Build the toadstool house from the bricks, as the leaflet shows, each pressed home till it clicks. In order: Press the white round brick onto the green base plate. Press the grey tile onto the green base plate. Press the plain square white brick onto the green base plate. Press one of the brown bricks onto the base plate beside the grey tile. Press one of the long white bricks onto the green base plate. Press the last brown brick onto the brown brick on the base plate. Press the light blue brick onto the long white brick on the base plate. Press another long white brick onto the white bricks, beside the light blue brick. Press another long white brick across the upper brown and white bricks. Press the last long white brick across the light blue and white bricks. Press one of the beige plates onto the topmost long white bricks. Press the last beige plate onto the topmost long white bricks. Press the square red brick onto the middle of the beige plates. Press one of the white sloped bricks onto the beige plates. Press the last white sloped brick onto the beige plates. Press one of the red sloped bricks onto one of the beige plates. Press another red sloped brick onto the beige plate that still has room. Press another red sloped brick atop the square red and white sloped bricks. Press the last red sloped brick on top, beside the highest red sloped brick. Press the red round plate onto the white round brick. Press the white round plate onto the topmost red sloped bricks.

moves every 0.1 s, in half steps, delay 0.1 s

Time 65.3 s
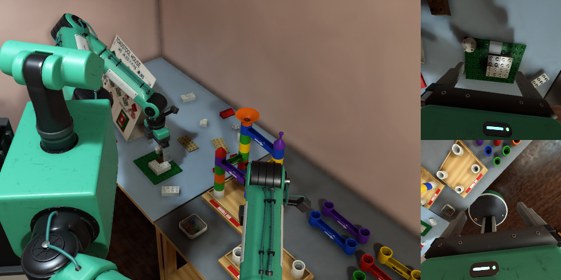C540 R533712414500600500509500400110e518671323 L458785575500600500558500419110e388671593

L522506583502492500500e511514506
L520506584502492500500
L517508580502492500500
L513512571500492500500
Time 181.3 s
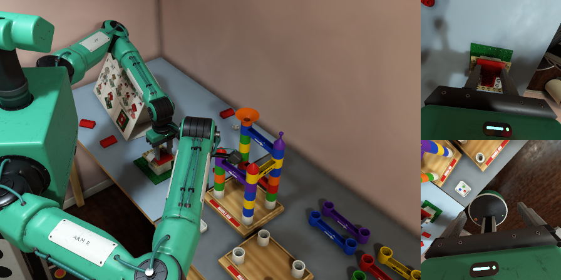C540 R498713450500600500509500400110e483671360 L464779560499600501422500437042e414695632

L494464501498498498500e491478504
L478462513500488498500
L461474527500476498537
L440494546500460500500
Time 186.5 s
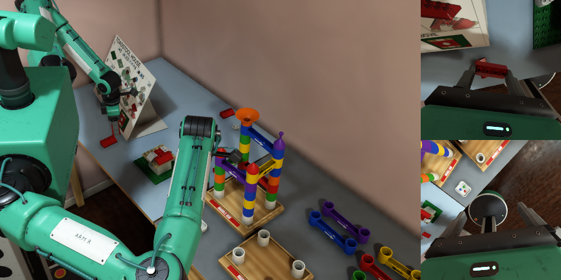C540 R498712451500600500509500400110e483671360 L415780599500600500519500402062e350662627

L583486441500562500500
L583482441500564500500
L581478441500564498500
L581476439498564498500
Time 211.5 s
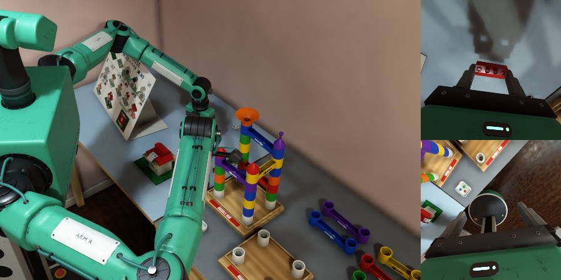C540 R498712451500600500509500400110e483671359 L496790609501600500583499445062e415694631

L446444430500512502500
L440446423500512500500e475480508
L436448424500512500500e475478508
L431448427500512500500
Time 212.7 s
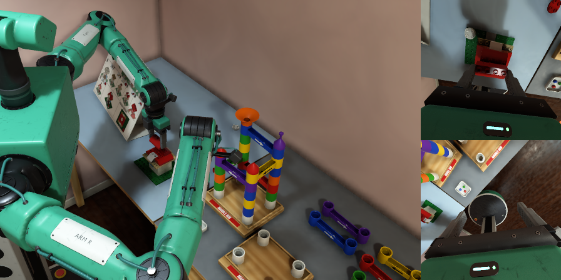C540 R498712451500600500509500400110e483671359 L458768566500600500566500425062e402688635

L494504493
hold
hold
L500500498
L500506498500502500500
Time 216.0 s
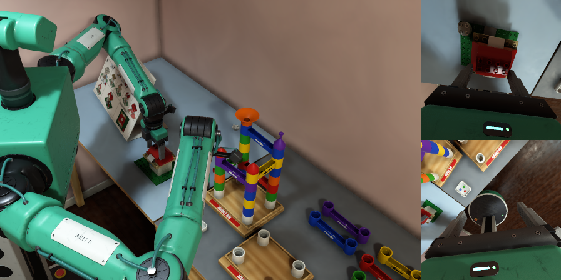C540 R498712451500600500509500400110e483671359 L456777563499600500563500422074e406691634

L511436502500502500500
L529454502500504500536
L557486508500504500500
L581514513500504500500
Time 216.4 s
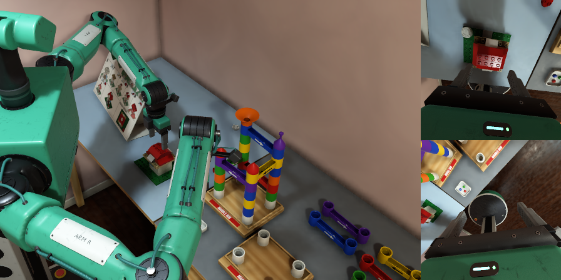C540 R498712451500600500509500400110e483671359 L459765564500600500561500421076e404688635

L591532513500504500500e566514484
L591538513500504500500e569516479
L591538513502504498500e567516477
L589538513502504498500
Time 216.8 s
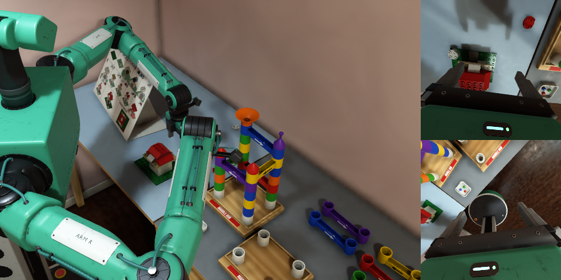C540 R498712451500600500509500400110e483671359 L481772567499600500559500419110e417690631

L591538513500506498500
L589540513500506498500
L579544514
L566546510502504500500
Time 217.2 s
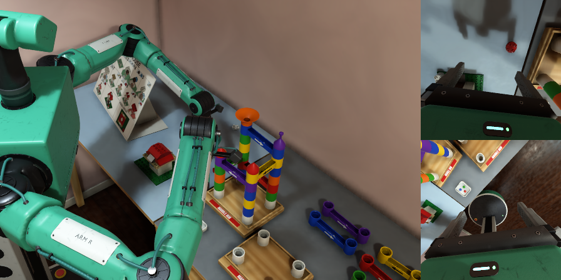C540 R498712451500600500509500400110e483671359 L498780570499600500556500417110e430695626

L544544507502506498500
L523538503500504498500e525514482
L506522501500502498500
hold
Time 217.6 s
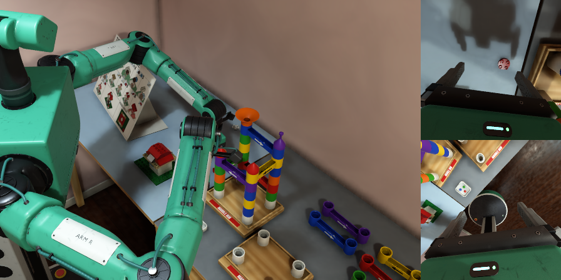C540 R498712451500600500509500400110e483671359 L509790572499600500553500415110e438700620

L498500498
hold
L500500500
L500512500500502500500
L500528502
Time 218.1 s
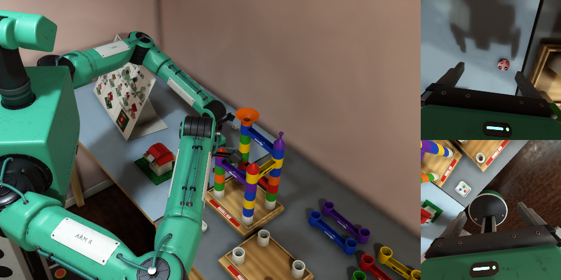C540 R498712451500600500509500400110e483671359 L510791572500600500553500415110e438700620

L498540500
L498544498
L498532498
L498516498
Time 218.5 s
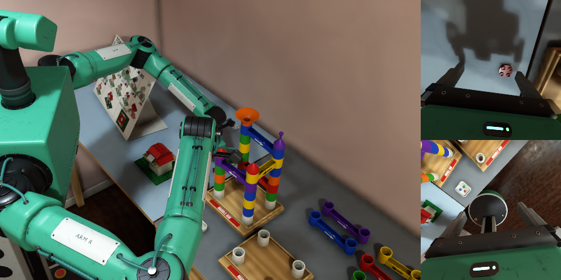C540 R498712451500600500509500400110e483671359 L510799572500600500552500415110e440704618

L500504500
L498500498502502500460
L498500498502502500460
L498498498500500500460
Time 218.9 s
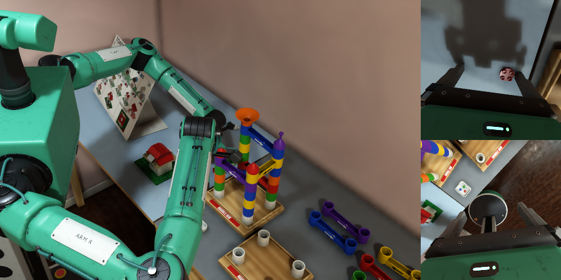C540 R498712451500600500509500400110e483671359 L510802572500600500552500414109e440705618

L498498500500498500460
L498498500500500500460
L500498498500500500471
hold
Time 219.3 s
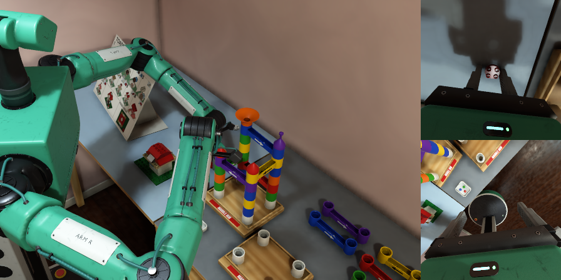C540 R498712451500600500509500400110e483671359 L510802572500600500552500414031e440705618

hold
L498492498
L498464498
L496434501500502500500
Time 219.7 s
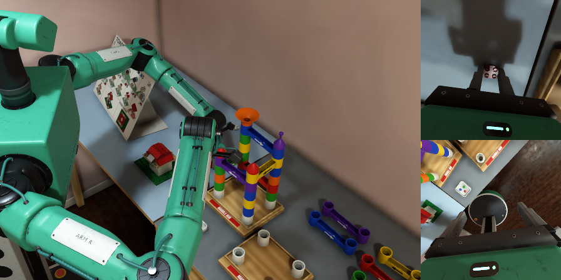C540 R498712451500600500509500400110e483671359 L510802572500600500552500415031e440705618

L487424505500514500500e484462520
L469432507500528500500e475462524
L446442514500544500500e454464533
L425450523500556500500
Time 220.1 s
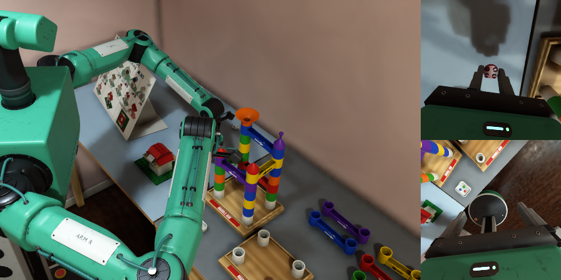C540 R498713450500600500509500400110e483671359 L507787573500600500542500409031e435698622

L414456527500562500500
L410462528500564502500
L409466526500564502500
L409466526500562502500
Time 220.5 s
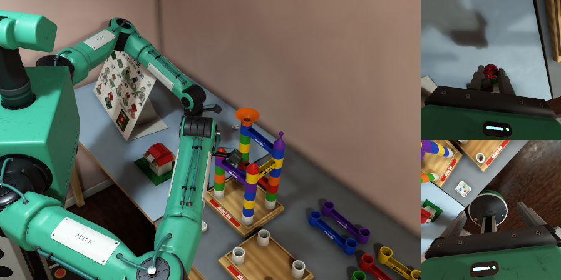C540 R498712451500600500509500400110e483671359 L489778579501600500498500400031e419691631

L408466528500562502500
L408466528500564500500
L413474525500564500500
L423484521500562502500
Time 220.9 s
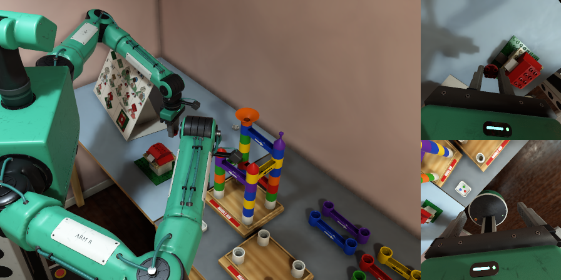C540 R498712451500600500509500400110e483671359 L469771585500600500453500412031e397685636

L444504514500550502500
L465520510500536500500
L484516503500518500500
L496504499
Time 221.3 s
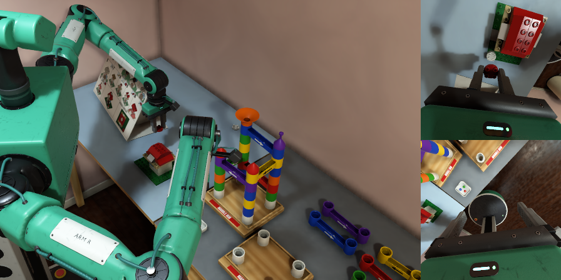C540 R498712451500600500509500400110e483671359 L457771589500600500423500436031e385682636

L499498496500500500500
hold
L498500498500502500500
L498510498500508500500
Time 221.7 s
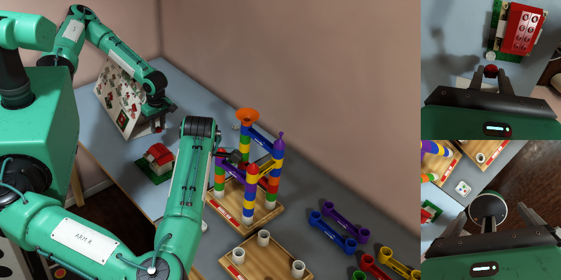C540 R498712451500600500509500400110e483671359 L456772589500600500422500438031e384682636

L499524496500514500500
L499548496
L500568498
L498576498
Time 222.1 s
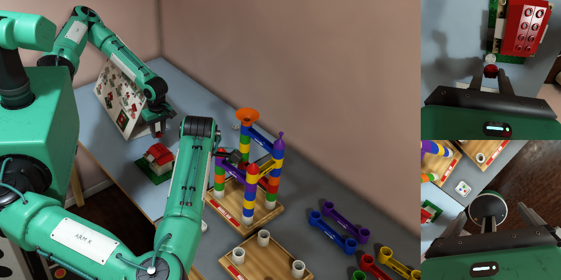C540 R498712451500600500509500400110e483671359 L456780589500600500418500443031e387684636

L498570498
L498542498
L500512498
hold
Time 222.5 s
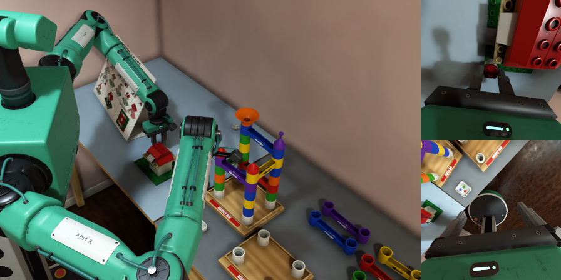C540 R498712451500600500509500400110e483671359 L456793589500600500418500443031e394688636

hold
hold
hold
L498504500
L496510501
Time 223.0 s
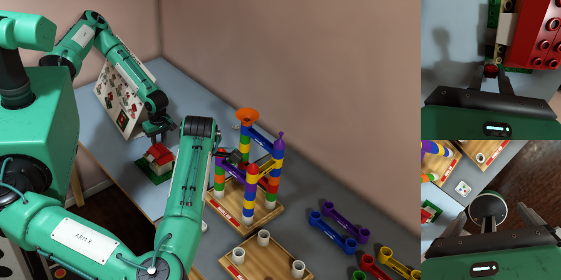C540 R498712451500600500509500400110e483671359 L456793589500600500418500443031e394688636

L497508497e514500499
L501502494
L502500498
L497500503
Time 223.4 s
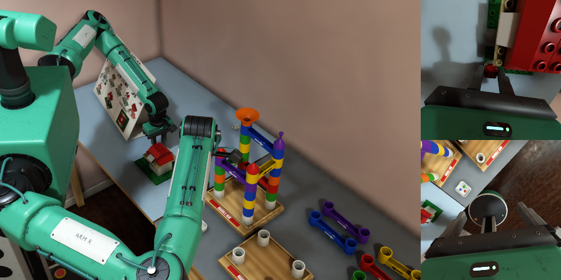C540 R498712451500600500509500400110e483671359 L457795588500600500418500443031e395688636

L496500501
L499500496
L499500494
L497500497
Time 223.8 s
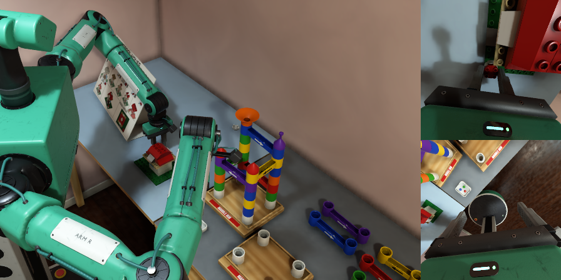C540 R498712451500600500509500400110e483671359 L456795589500600500418500443031e395688636

L498500500
L500500502
hold
L498504498
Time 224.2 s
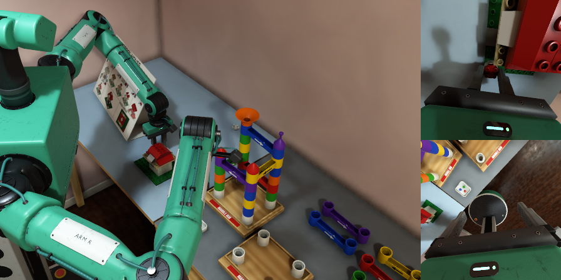C540 R498712451500600500509500400110e483671359 L456795589500600500418500443031e395688636

L498518498
L496532499
L496530499
hold
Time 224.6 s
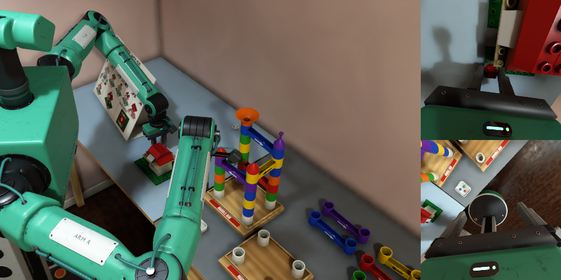C540 R498712450500600500509500400110e483671360 L457796589500600500418500443031e396688636

hold
L496530499
L496528499
L496514499
L496500499
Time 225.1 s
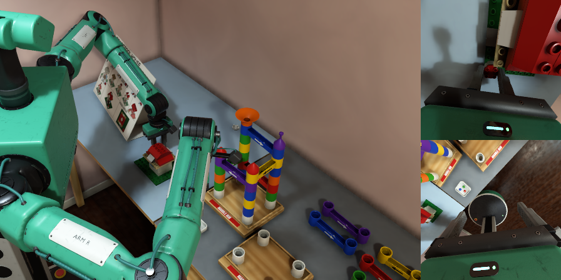C540 R498713450500600500509500400110e483671360 L457796589500600500418501443031e396688636

L496498499
L498498498500500500511
hold
hold
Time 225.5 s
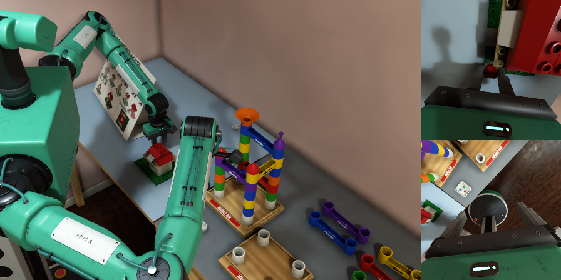C540 R499713451500600500509500400110e483671359 L457796589500600500418500443031e396688636

L498498498
L498492498
L498468498
L502444500
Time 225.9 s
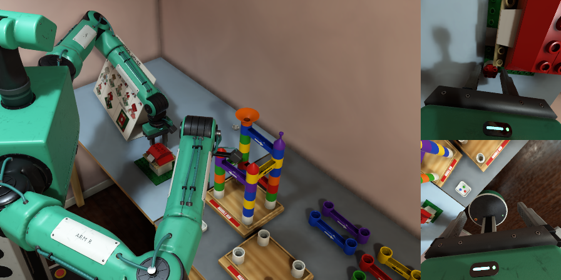C540 R498712451500600500509500400110e483671359 L456795589500600500418500443042e395688636

L515440503500490500500
L533450511500480500506
L562460521500476500500
L584468531500474500500
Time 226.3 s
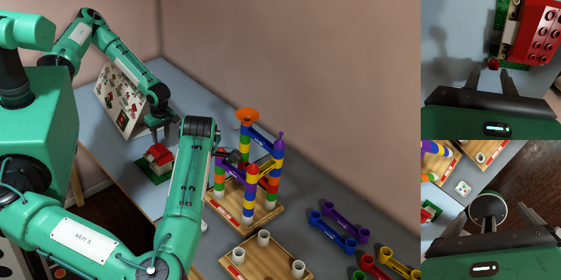C540 R498712451500600500509500400110e483671359 L459785590500600500421500439042e392685636

L596476534500474500500
L600486537500476500500e570508491
L601496539500474500500e575506488
L600504544502474500500
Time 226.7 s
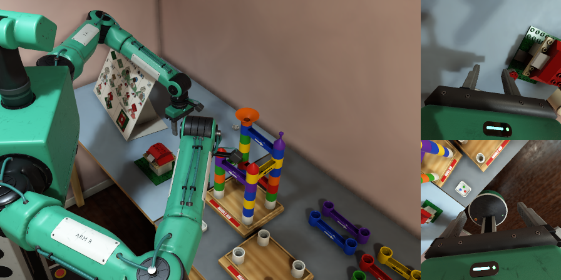C540 R498712451500600500509500400110e483671359 L477779597500600500434500425048e403687635

L595514549502476500500
L593518551502476498500
L592518554502474498500
L588516556502474500500
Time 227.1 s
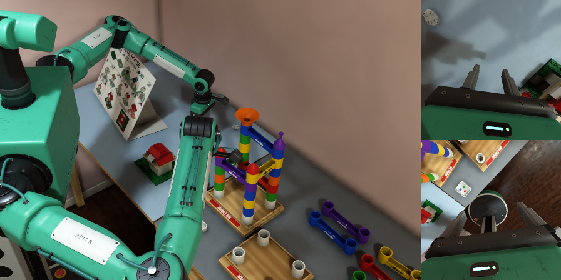C540 R498712451500600500509500400110e483671359 L502782609500600500451499413048e419690631

L587514561502476500500e580520462
L587514561502476498500e580520456
L582514558502474498500e583526449
L571518552502474500500
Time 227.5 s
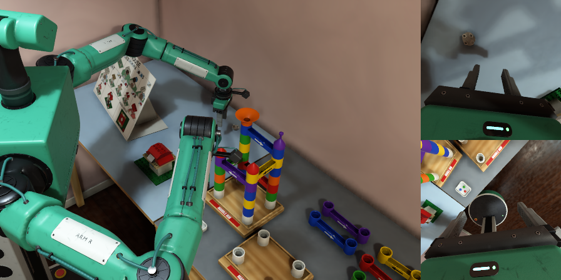C540 R498712451500600500509500400110e483671359 L521785622500600500469499405048e435695623

L552522540502476500500
L533524528502478500500
L515514513502486498500
L502502502502494498500
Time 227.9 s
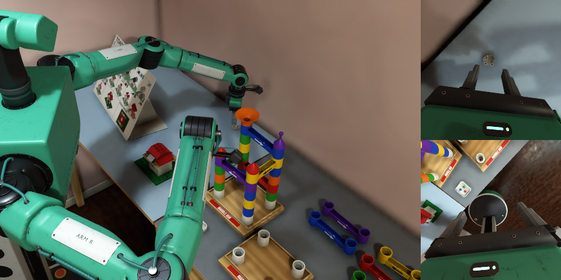C540 R498712451500600500509500400110e483671359 L534790631499600500487499401048e449701612

L496498501
hold
L498502498
L499512496
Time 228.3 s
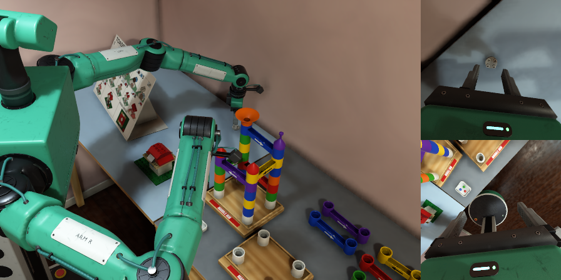C540 R498712451500600500509500400110e483671359 L535791632500600500490500401048e450702612

L499526496
L499538496500498500500
L498542498
L498532498
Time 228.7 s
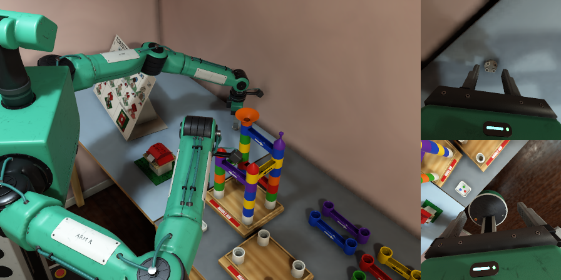C540 R498712451500600500509500400110e483671359 L535797632500600500490500400048e452705609

L498514498
L497504497
L498500498
L498498498
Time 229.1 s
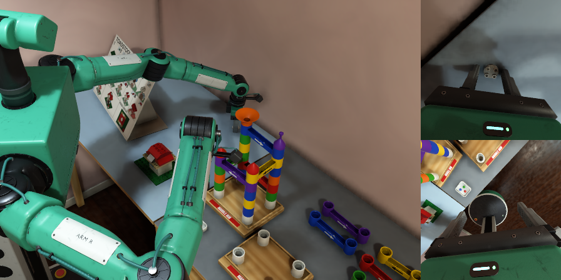C540 R498712451500600500509500400110e483671359 L535802632500600500491500400048e453709606

hold
L498496498500500500472
hold
hold
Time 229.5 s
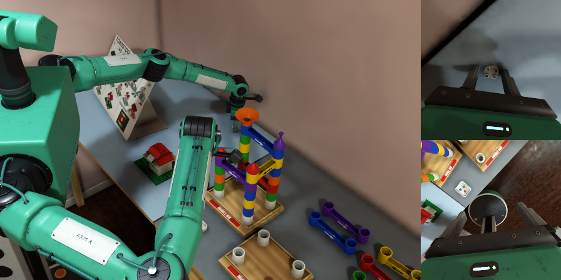C540 R498712451500600500509500400110e483671359 L535802632500600500491500400044e453709606

hold
L497492497
L497462497
L495432497500502500500e488458527
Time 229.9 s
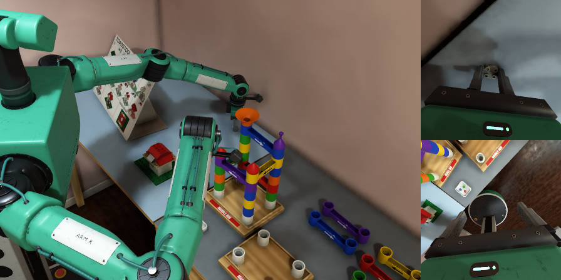C540 R498712451500600500509500400110e483671359 L535802632500600500491500400030e453709606

L482424485500510500500
L465434469500518500500
L443448453500520500500
L427458438500520500500
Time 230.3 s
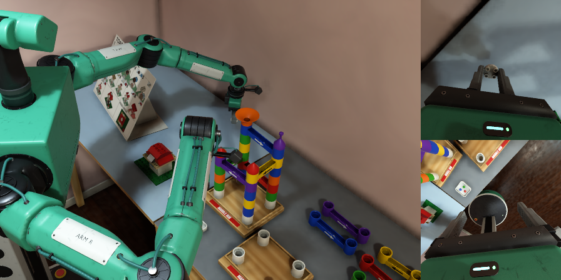C540 R498712451500600500509500400110e483671359 L533789630500600500486500401030e445698616

L419466430500522500500
L419470428498522502500e440476534
L419474428498520502500e445474528
L419476428498520500500
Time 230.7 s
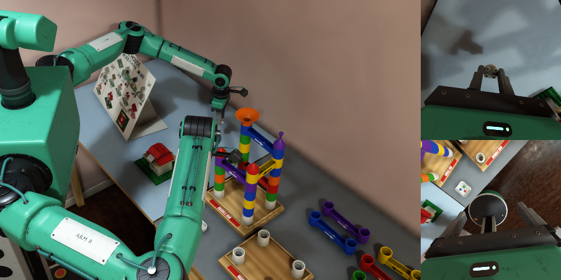C540 R498712451500600500509500400110e483671359 L517781617501600501470501405030e429692627

L416478426498522502500
L416478426500522502500
L419478428500522500500
L419478428498522500500
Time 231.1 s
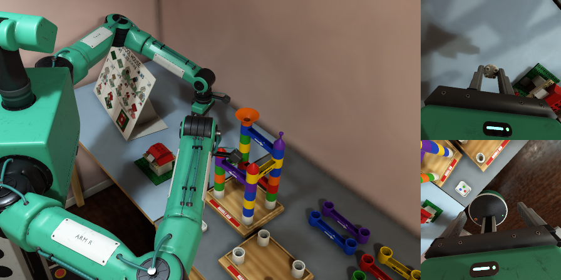C540 R498712451500600500509500400110e483671359 L498776599500600501454501411030e417688632

L416478426498522502500
L417478428500520502500
L419478428500520500500e479488505
L419482428498522500500
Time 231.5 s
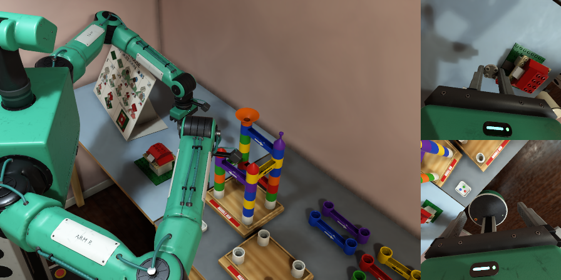C540 R498712451500600500509500400110e483671359 L482772586500600500442501419030e408687634

L421488431498522502500
L429498440500520502500
L449510456500520500500
L467520470500520500500
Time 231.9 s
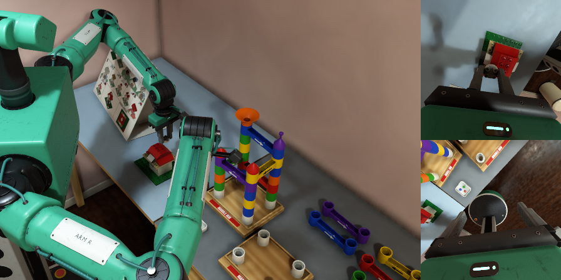C540 R498712451500600500509500400110e483671359 L464769569500600500428500431030e404686635

L484514485500512500500
L494504493
hold
L498498498
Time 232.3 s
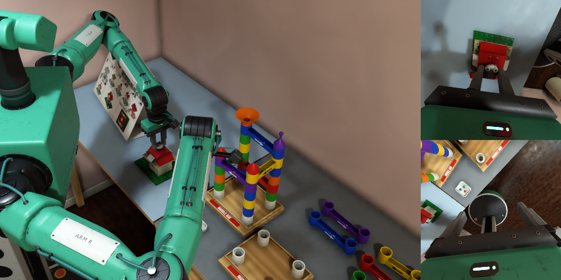C540 R498712451500600500509500400110e483671359 L460772565500600500422500437030e405687634

L498500500
L498506500
L498512500500498500500
L501510496
L503504493500498500500
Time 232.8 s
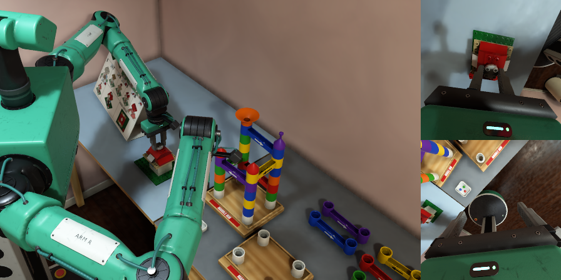C540 R498712451500600500509500400110e483671359 L459773566500600500422500437030e405687634

L500500498
L494500501
L496500501
L499500496
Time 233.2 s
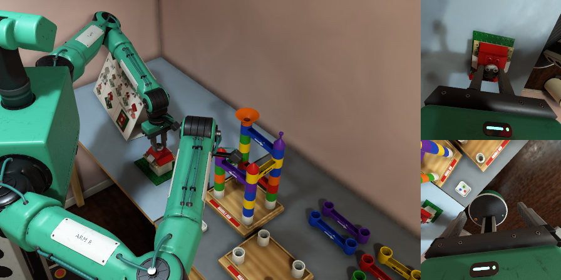C540 R498712450500600500509500400110e483671359 L460774565500600500423500436030e406688634

L499500496
L497502497
L498502500
L500502502
